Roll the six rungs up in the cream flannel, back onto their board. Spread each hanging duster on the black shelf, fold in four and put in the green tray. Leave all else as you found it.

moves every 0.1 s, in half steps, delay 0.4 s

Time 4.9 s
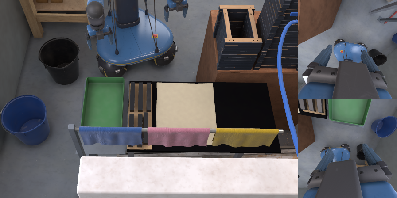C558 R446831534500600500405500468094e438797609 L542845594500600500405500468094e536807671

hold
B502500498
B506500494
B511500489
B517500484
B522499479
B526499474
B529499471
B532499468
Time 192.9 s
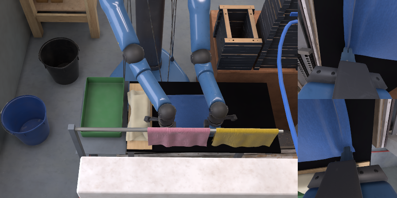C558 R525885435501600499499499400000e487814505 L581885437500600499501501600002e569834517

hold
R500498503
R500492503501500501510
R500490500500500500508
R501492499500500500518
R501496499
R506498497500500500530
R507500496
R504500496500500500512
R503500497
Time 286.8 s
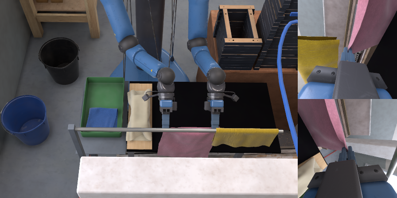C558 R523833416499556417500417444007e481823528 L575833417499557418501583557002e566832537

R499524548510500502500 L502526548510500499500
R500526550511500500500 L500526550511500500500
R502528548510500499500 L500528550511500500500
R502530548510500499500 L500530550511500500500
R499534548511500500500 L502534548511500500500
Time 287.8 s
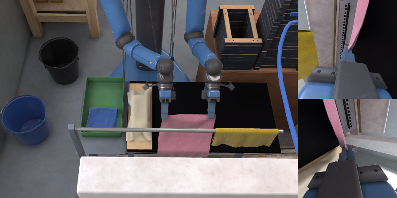C558 R523847440500569428499428431007e476831542 L575847440498569428501572569002e563837555

R500546547513500499500 L500548547513500499500
R500546547513500499500 L500546547513500499500
R500542547513500499500 L500542547513500502500
R499538545511500500500 L502538545513500502500
R500534544511500500500 L502534545513500499500
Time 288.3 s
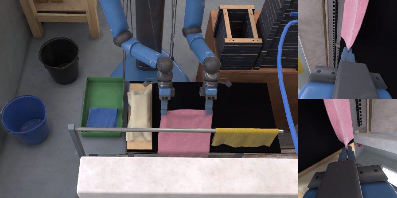C558 R523858451499576435500435424007e472833548 L575858452499576435501565576002e562838566

R500532547514500500500 L502532548513500499500
R501532551514500500500 L500532552514500500500
R500532552514500500500 L500532552516500499500
R500530552516500499500 L500530550516500499500
R502526548513500499500 L500528550514500500500
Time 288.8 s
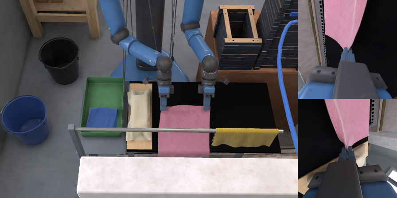C558 R523870465499584445500445416007e468835554 L576870466499584445501555584002e560838574

R500526544511500500500 L502524542511500500500
R499522537511500500500 L502520537510500499500
R501514527508500500500 L501514527508500500500
R500508517506500500500 L500510517506500500500
R500504508
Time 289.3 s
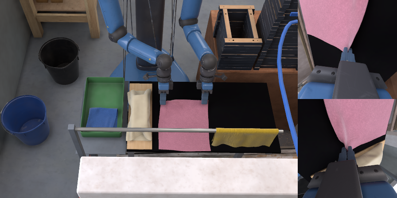C558 R523879479500590457499457410007e465836558 L576879480499590457501543590002e558837582

L500500503
hold
L500500500
R500500500500500500505 L499500499500500500510
L500500500500500500507
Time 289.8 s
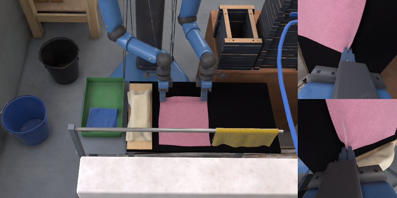C558 R523883486499593463499463407007e464837560 L576883486499593462501538593002e557836585

R501498501500500500510 L500498503501500499515
R501498504501500499500 L500498506503500500500
R500498506503500500508 L500498506503500500521
R497498508504500502500 L500498508503500500500
R501496510504500499509 L501498510506500500526
R501498510504500499500 L501498510506500500500
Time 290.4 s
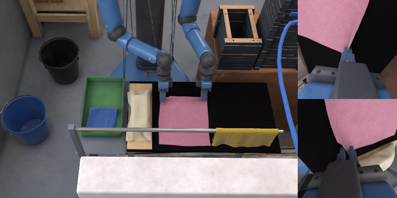C558 R523883486499593463499463407016e464837560 L576883487499593462501538593002e557836586

R498498510506500500500 L500496508506500500503
R500494511506500500500 L500496511506500500500
R501492513508500500504 L501494513507500499503
R501492513508500500500 L500492514508500500500
R500490511508500500500 L500488511510500502500
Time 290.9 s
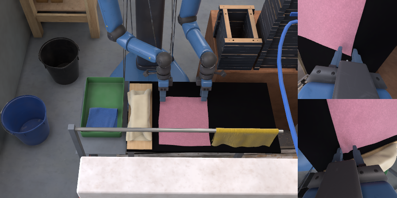C558 R523882488500594466499466406034e464837560 L576882489499594466501534594034e557836586

R500488508510500499500 L500488508510500499500
R500486503508500500500 L500486503510500499500
R499482493508500500500 L499480493508500500500
R500476483508500500500 L500476483506500500500
R499474476506500500500 L501476477506500500500
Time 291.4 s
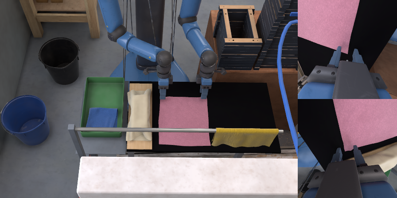C558 R523880491500596472499472404038e464837560 L576881492499596472501528596039e557836584

R499476473506500500500 L499476473506500500500
R499480470506500500500 L499480470506500500500
R501486469506500500500 L499486467508500500500
R500496465508500500500 L500494465508500500500
R498502460508500500500 L500502459508500500500
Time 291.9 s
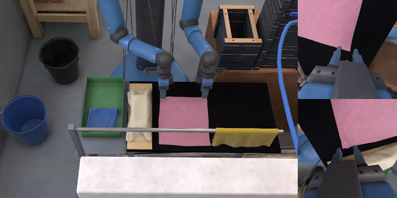C558 R523875489500598480499480402038e468836555 L576875490500598480501520598039e559838577

R498506455508500500500 L498508452508500500500
R500510450510500499500 L499510446510500499500
R500512448511500500500 L499512443511500500500
R500512448510500502500 L499512443511500500500
R501510452508500500500 L500510448508500500500
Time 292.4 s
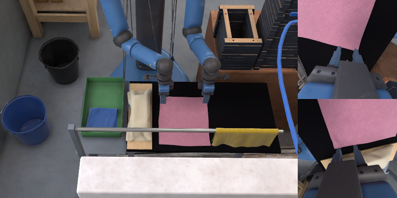C558 R523872479500599487499487401038e473833546 L576872480499599487501513599039e562838563

R500508459507502499500 L500508456506500500500
R499506470504500499500 L499506467504500499500
R499504482503500500500 L499504479503500500500
L499502490
R500500497
